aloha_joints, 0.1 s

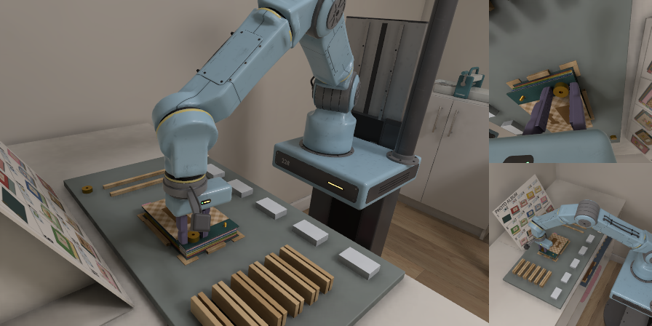R joints -24 53 -18 79 4 59 81, 653 149 56, 0 0 -100, 99 -10 0, 28. Torso joints 504. Base. Camera 902 558 410, -61 -67 -41, -76 65 6
[-0.427, 0.933, -0.320, 1.387, 0.064, 1.023, 1.412, 0.39, 0.504, 0.000, 0.000, 0.000]

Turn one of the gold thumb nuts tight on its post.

[-0.364, 0.919, -0.189, 1.383, -0.066, 1.003, 1.025, 0.39, 0.504, 0.000, 0.000, 0.000]
